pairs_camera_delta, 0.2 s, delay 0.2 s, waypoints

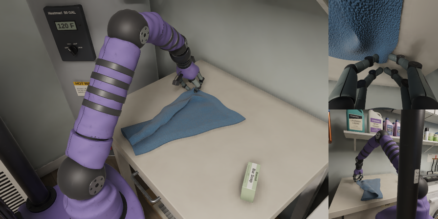R 127 -100 1140, 33 52 79, -78 -32 53, 20, tips 18 -17 146, 18 19 147, -18 8 147, -18 -8 147. Camera 1582, -9 -77 -63

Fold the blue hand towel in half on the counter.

position x=+4 y=+4 z=-2 rotation rx=-0.1 ry=+0.0 rz=+0.0 grip=-18 thumb thumb_x=+0 thumb_y=+1 thumb_z=+0 index index_x=+0 index_y=-9 index_z=-1 middle middle_x=+0 middle_y=-7 middle_z=+0 ring ring_x=+0 ring_y=+7 ring_z=+0
